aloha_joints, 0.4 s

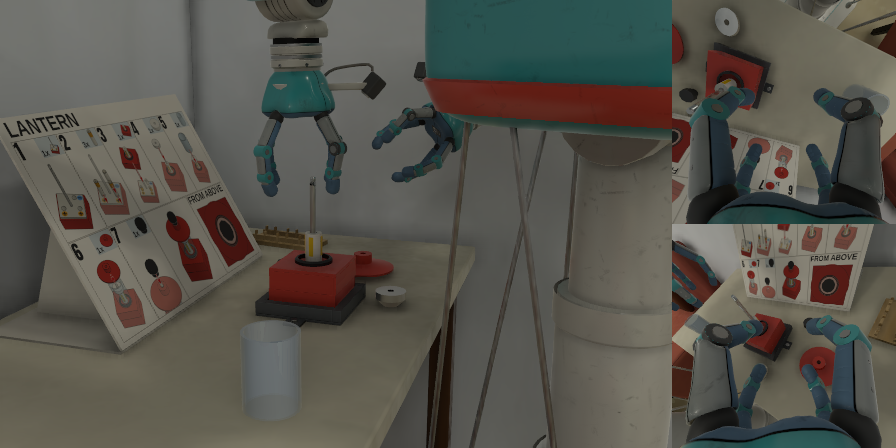R joints -4 23 -5 117 68 -63 107, 401 -184 186, 46 76 -46, 15 -58 -80, 64, tips 0 -38 123, 39 0 123, 0 40 123, -39 0 123. L joints 84 35 -93 110 -96 70 -91, 352 78 194, -4 -1 -100, -100 7 3, 82, tips 0 48 124, 48 0 124, 0 -47 124, -48 0 123. Torso joints 589. Base. Camera -231 739 357, 61 -76 -24, -78 -63 0
[1.460, 0.606, -1.626, 1.921, -1.682, 1.214, -1.595, 0.65, 0.000, 0.048, 0.124, 0.048, 0.000, 0.124, 0.000, -0.047, 0.124, -0.048, 0.000, 0.123, -0.068, 0.402, -0.090, 2.036, 1.189, -1.105, 1.859, 0.51, 0.000, -0.038, 0.123, 0.039, 0.000, 0.123, 0.000, 0.040, 0.123, -0.039, 0.000, 0.123, 0.589, 0.000, 0.000, 0.000]

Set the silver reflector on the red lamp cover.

[1.380, 0.834, -1.743, 2.215, -1.896, 1.155, -1.668, 0.66, 0.000, 0.049, 0.124, 0.049, 0.000, 0.124, 0.000, -0.048, 0.124, -0.049, 0.000, 0.123, 0.009, 0.469, -0.335, 2.145, 0.802, -1.215, 1.805, 0.53, 0.000, -0.040, 0.123, 0.041, 0.000, 0.123, 0.000, 0.040, 0.123, -0.041, 0.000, 0.123, 0.589, 0.000, 0.000, 0.000]
